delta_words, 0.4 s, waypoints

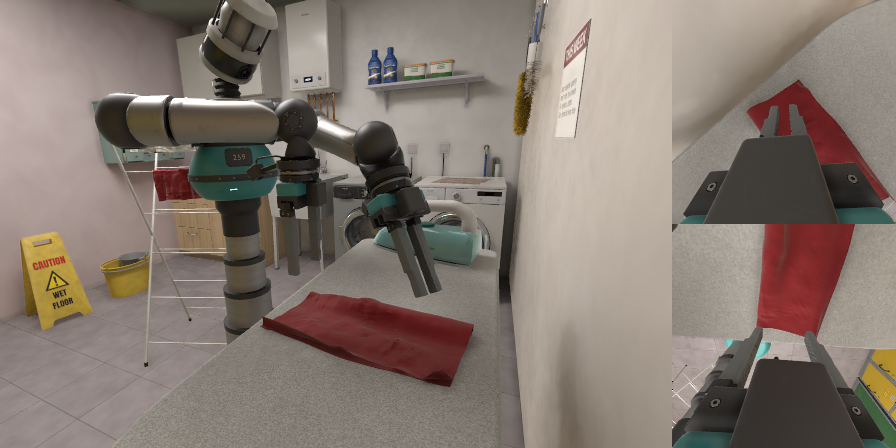R -59 198 542, 1 100 0, -44 0 -90, 62. L 119 201 430, 26 85 -46, -88 1 -47, 15. Camera 1174, -1 24 97, 100 3 0

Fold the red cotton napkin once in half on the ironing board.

R down 1 tipaway 0 L right 2 down 67 near 49 tipnear 7 tipright 4 close 15
